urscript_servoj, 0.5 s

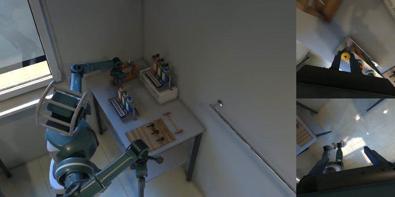R joints -9 134 36 96 -44 102 -151, 362 -316 472, 0 0 -100, 0 -100 0, 110. L joints 41 95 -51 75 -84 81 -149, 328 655 148, 0 1 -100, 76 -65 0, 26. Torso joints 409. Base. Camera 282 -953 1640, 12 68 -72, 99 -16 1
servoj([-0.1597, 2.3343, 0.6218, 1.6711, -0.7597, 1.7885, -2.6355]) # right
rq_move(0) # right
servoj([0.7160, 1.6505, -0.8896, 1.3084, -1.4727, 1.4197, -2.6012]) # left
rq_move(195) # left
set_torso([0.409])
set_base([0.000, 0.000, 0.0000])

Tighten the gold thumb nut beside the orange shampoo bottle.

servoj([0.7121, 1.6533, -0.8883, 1.3137, -1.4700, 1.4160, -2.7427]) # left
rq_move(172) # left
